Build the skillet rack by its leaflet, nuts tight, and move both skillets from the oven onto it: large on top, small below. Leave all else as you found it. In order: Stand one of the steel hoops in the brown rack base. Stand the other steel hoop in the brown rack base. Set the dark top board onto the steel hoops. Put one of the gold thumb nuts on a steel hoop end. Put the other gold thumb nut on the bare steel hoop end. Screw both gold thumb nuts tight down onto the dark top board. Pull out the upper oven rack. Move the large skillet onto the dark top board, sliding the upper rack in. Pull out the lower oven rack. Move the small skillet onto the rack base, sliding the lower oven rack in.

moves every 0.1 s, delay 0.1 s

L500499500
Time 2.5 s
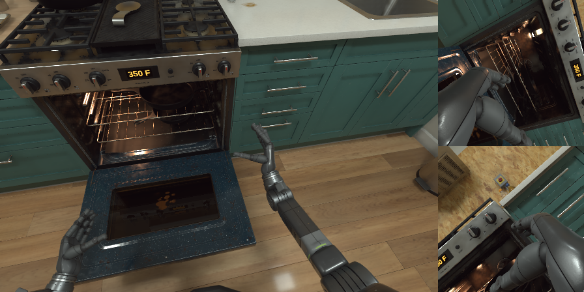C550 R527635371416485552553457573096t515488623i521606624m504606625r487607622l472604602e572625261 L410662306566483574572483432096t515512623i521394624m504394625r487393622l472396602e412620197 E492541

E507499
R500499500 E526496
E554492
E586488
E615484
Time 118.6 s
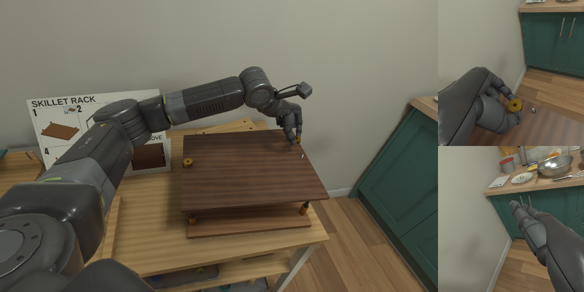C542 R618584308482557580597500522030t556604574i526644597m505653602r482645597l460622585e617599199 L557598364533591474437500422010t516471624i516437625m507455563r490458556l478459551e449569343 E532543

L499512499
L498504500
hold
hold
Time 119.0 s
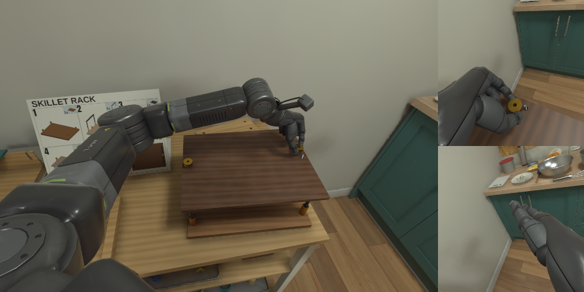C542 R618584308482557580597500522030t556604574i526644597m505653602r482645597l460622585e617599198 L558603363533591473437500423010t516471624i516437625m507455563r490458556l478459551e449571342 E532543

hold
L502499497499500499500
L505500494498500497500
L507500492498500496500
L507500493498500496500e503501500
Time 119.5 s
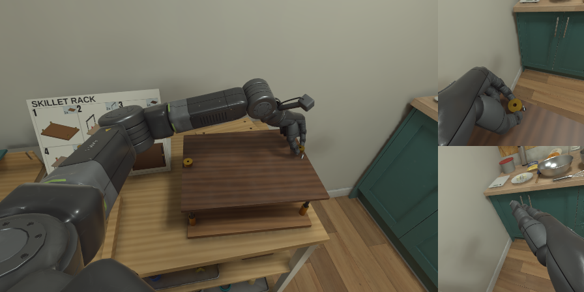C542 R618584308482557580597500522030t556604574i526644597m505653602r482645597l460622585e617599198 L559603362535589472437500422010t516471624i516437625m507455563r490458556l478459551e449572342 E532543

L504500495
hold
L500501499
L499503500
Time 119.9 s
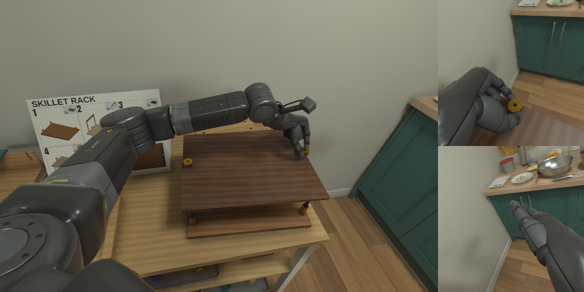C542 R618584308482557580597500522030t556604574i526644597m505653602r482645597l460622585e617599198 L561603361538588471437501422010t516471624i516437625m507455563r490458556l478459551e450572342 E532543

L499505499
L499505499
L499505499
L499504499500501500500
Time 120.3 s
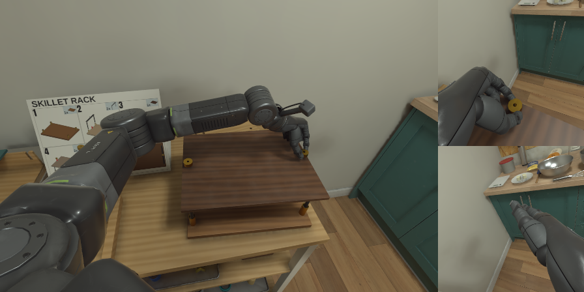C542 R618584308482557580597500522030t556604574i526644597m505653602r482645597l460622585e617599198 L561606360538588471437501422010t516471624i516437625m507455563r490458556l478459551e450574342 E532543

L500502500500508500500
L500501500500515500500
L501500500500519500500t501480493r500499500l500499500
L501500500500520500500
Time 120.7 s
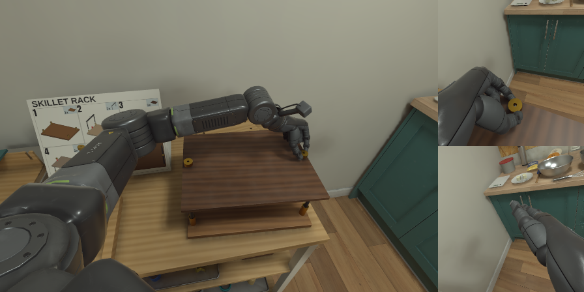C542 R618584308482557580597500522030t556604574i526644597m505653602r482645597l460622585e617599199 L561606361533588466427501431010t517471624i516437625m507455563r490458556l478459551e451573342 E532543

L501500500500521500500
L501500499500521500500
L501500499500521500500
L502500499500520500500
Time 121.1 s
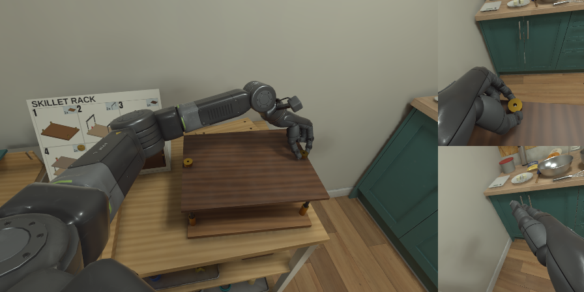C542 R618584308482557580597500522030t556604574i526644597m505653602r482645597l460622585e617599198 L562606361523588458411501455010t517471624i516437625m507455563r490457556l478458551e458574342 E532543

L502500499500520500500
L501500499500518500500
L500500498500511500500
L499500498500505500500
